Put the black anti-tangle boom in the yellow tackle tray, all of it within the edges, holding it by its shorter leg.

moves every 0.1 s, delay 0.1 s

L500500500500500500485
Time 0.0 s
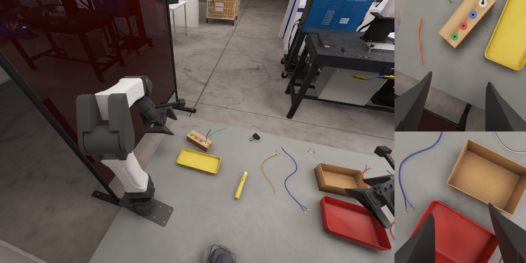C547 R630635318491591540592492539075 L480635385534593517486523404075

L502500499502504500500
L506500497505511501500
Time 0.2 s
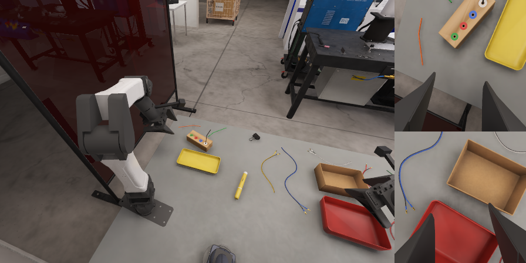C547 R630635318491591540592492539075 L480635385534593517485523404060

L509499496508519502500
L512499494512527503500
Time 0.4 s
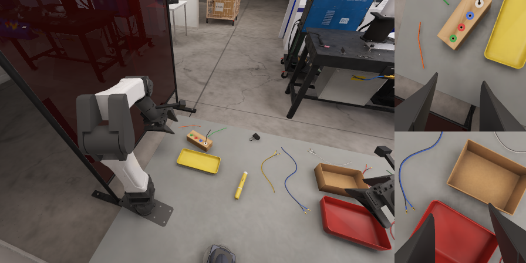C547 R630635318491591540592492539075 L481635384534592517477526406060

L514499494515533504500
L515499494517537505500
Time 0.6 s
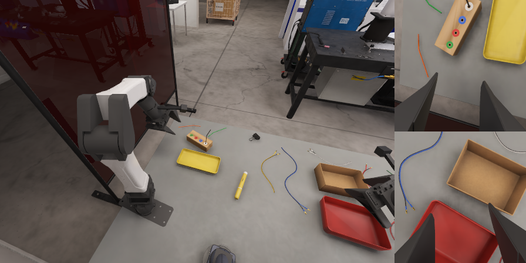C547 R630635318491591540592492539075 L483635383535592518464531412060

L515499494518538505500
L514500494519539505500
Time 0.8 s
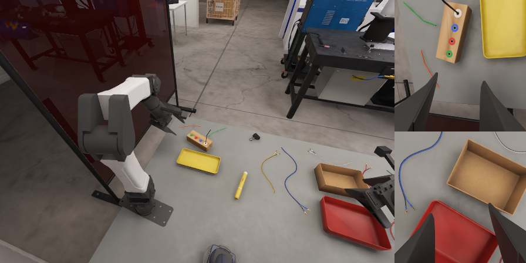C547 R630635318491591540592492539075 L486635382537591520439540432060

L514500494520539506500
L514499494521539506500
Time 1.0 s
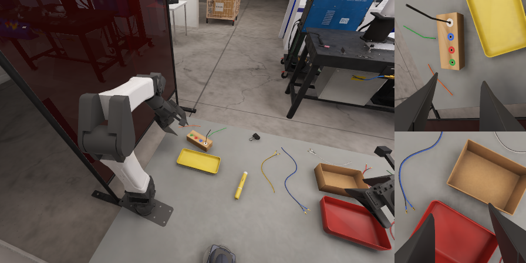C547 R630635318491591540592492539075 L489635380539589521423545455060

L515499494521539506500
L515500495521539507500
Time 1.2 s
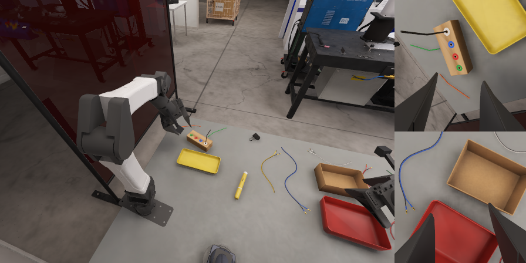C547 R630635318491591540592492539075 L491634379542588523413546482060

L514500496521538508500
L513500497522537508500
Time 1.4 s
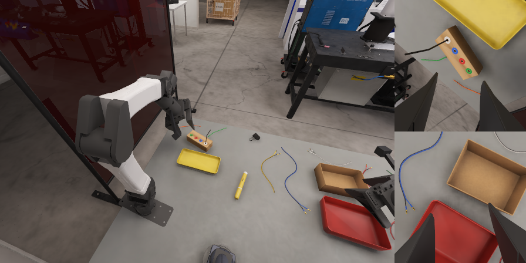C547 R630635318491591540592492539075 L494634378544587524410542511060

L514500497522537508500
L514501497523537508500
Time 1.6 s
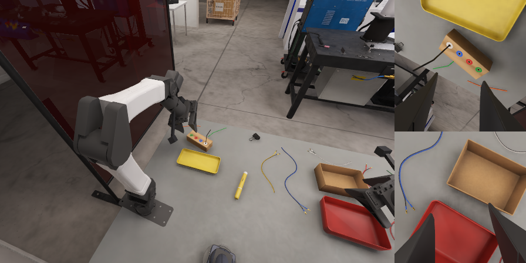C547 R630635318491591540592492539075 L497634378545585525414534538060

L515501498523536509500
L515501498523536509500
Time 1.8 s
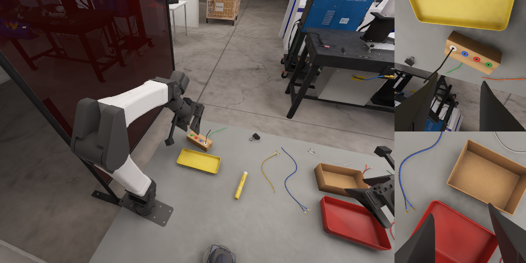C547 R630635318491591540592492539075 L500635377547584527425523562060

L515502499522534509500
L514503500520530508500
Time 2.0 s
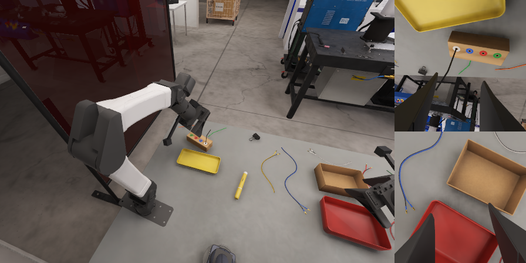C547 R630635318491591540592492539075 L503635377549583528441508580060

L513504502515522506500
L512504503510514504500
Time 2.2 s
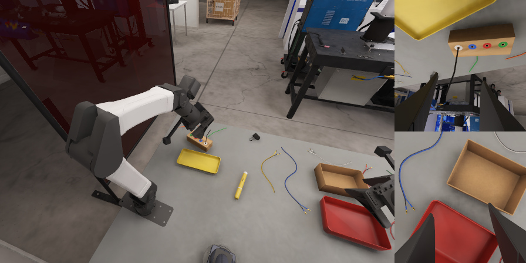C547 R630635318491591540592492539075 L505636377550582529456495590060

L509503503505507502500
hold
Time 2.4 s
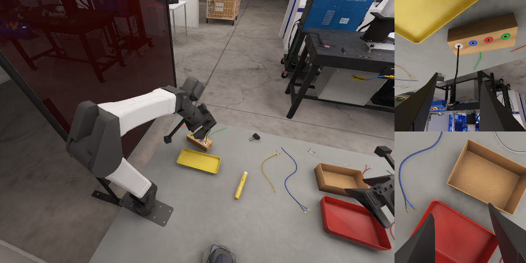C547 R630635318491591540592492539075 L507636377550581530464489593060

hold
L500500501
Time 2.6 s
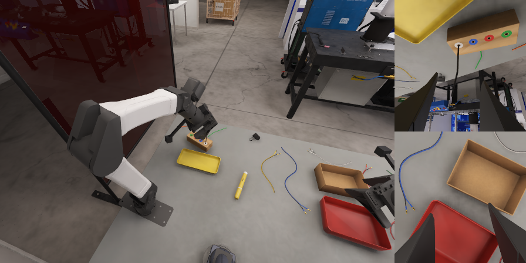C547 R630635318491591540592492539075 L508637377551581529465488593060

hold
L504501502503501498500
L509503503505502495492
L513504505508504493500
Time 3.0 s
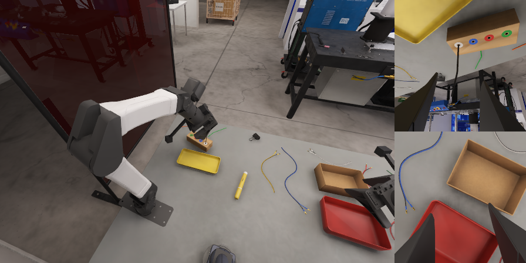C547 R630635318491591540592492539075 L509637377551580530465488593060

L515504505509505491482
L516504506510505491500
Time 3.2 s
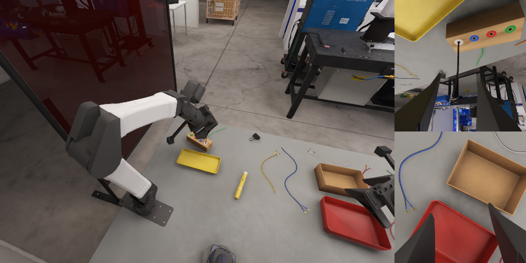C547 R630635318491591540592492539075 L511638378555577532466485593052

L515504505508504492484
L513503505506503494500
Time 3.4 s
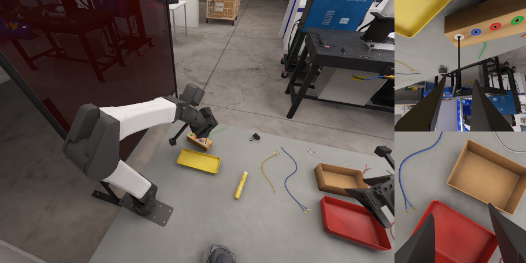C547 R630635318491591540592492539075 L514638379561571535468481593037

L510502504
L506502503
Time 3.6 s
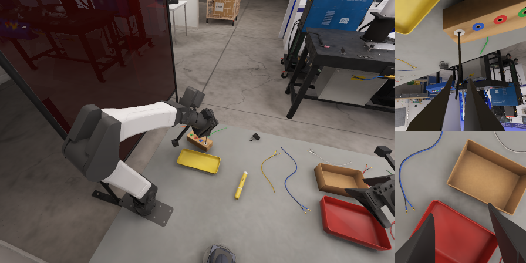C547 R630635318491591540592492539075 L516639380565567537469479593021

hold
L501501500
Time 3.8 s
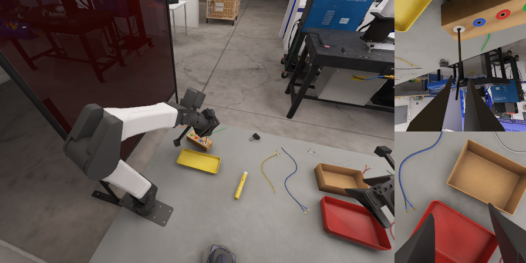C547 R630635318491591540592492539075 L518639381565566537470478593021

L501500500500500500478
hold
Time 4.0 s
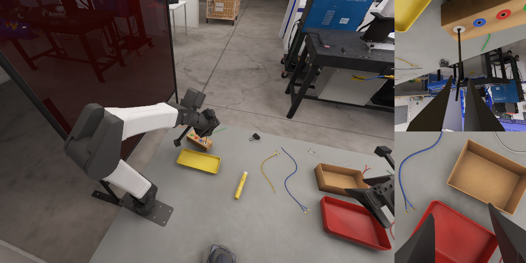C547 R630635318491591540592492539075 L518639381565566537470478593021

hold
hold
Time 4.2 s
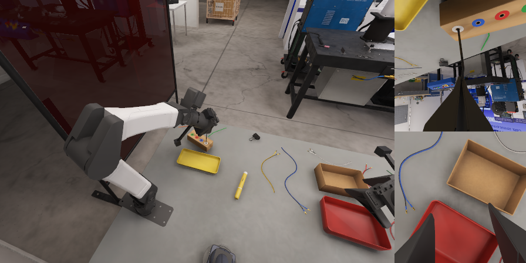C547 R630635318491591540592492539075 L518639381566565538470477593001

hold
hold
L499497498
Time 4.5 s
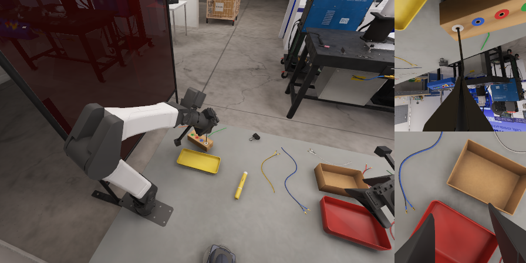C547 R630635318491591540592492539075 L518639381566565538470477593002

L499490498
L500484499
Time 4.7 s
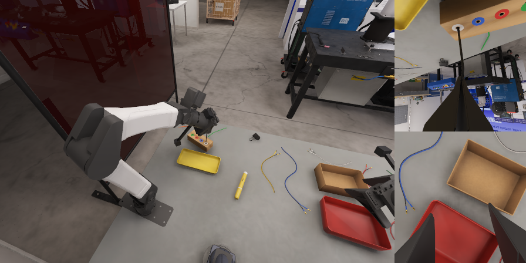C547 R630635318491591540592492539075 L518638381566566537470477593002

L500480500
L500481499
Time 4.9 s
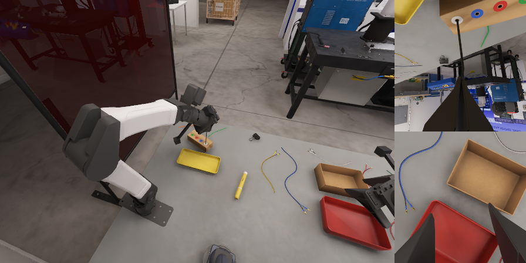C547 R630635318491591540592492539075 L518635381565566537470478593002

L500484499
L500490499
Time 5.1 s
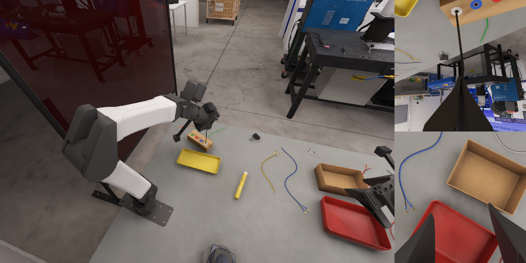C547 R630635318491591540592492539075 L518631381565566537470478593002

hold
hold
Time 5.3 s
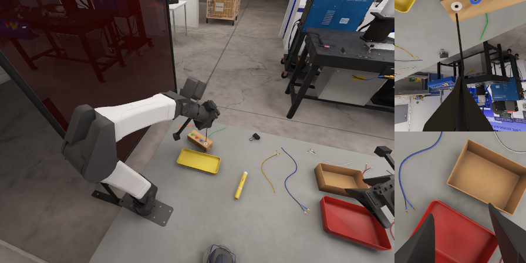C547 R630635318491591540592492539075 L518630381565566537470478593002

hold
L499500495499502505500
L498501490499504511500
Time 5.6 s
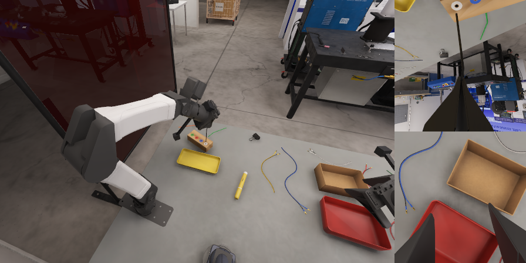C547 R630635318491591540592492539075 L518630381565566537470478593002

L496504486499506517500
L495508484498508522500
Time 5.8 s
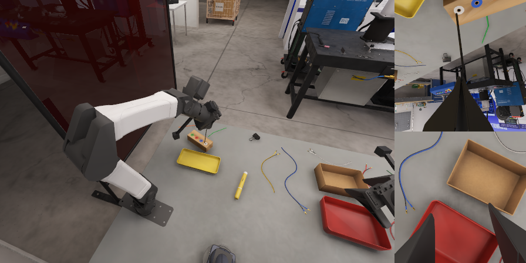C547 R630635318491591540592492539075 L517630378561572534475476594002

L494511483497509526500
L494512484497510528500
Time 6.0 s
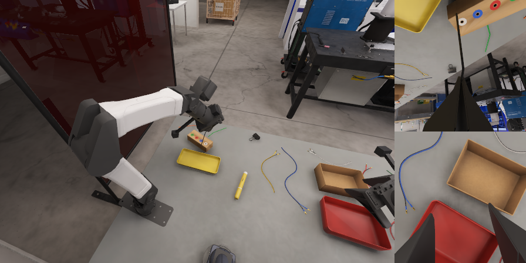C547 R630635318491591540592492539075 L516632375551581530484474595002

L495513485498510528500
L495515486498510529500
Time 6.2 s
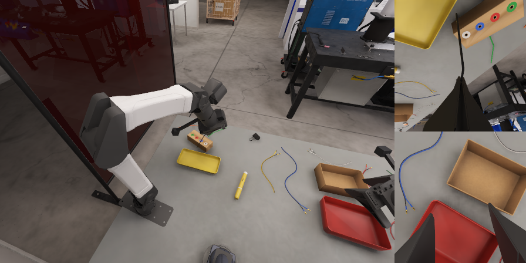C547 R630635318491591540592492539075 L515634372537589526495474596002

L495517487498510529500
L495518488497510529500
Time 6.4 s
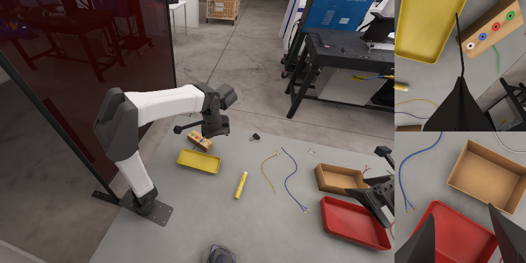C547 R630635318491591540592492539075 L515637370521595523506475597002

L495518489497510528500
L495518490497510528500
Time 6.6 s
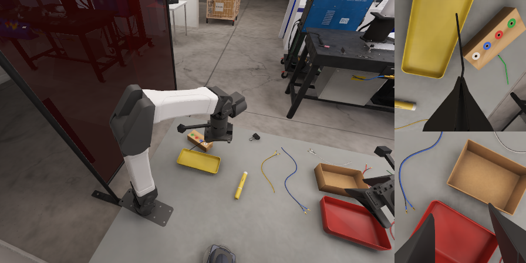C547 R630635318491591540592492539075 L514640368504598520516480596002

L496520490498510528500
L496521489498510528500
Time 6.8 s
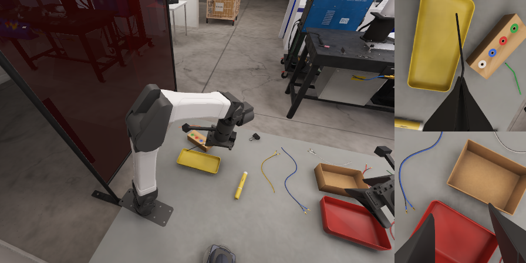C547 R630635318491591540592492539075 L513644366488598518526485595002

L496521490498509525500
L497521491498507522500
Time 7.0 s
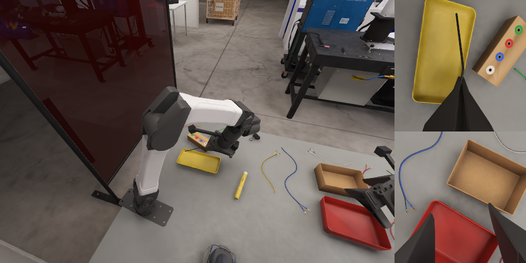C547 R630635318491591540592492539075 L512648364472594518534492594002

L498519493499505515500
L499515495499503509500
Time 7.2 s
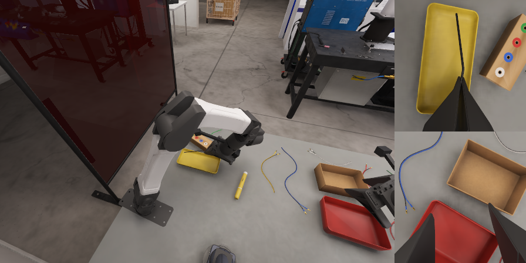C547 R630635318491591540592492539075 L511652362460590519539498592002

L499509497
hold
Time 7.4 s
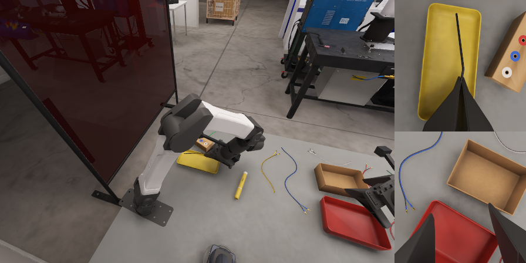C547 R630635318491591540592492539075 L511654361457588519541500591002

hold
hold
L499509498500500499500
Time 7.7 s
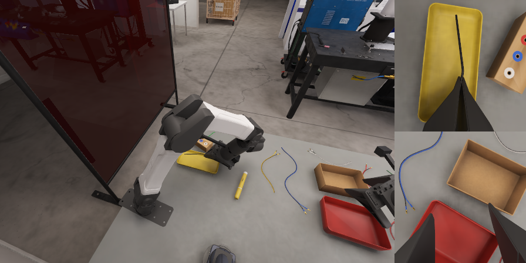C547 R630635318491591540592492539075 L511655361456588519541501591002

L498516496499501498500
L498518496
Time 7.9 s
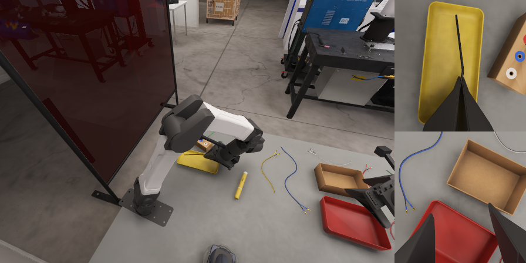C547 R630635318491591540592492539075 L511657360457588519541501591002

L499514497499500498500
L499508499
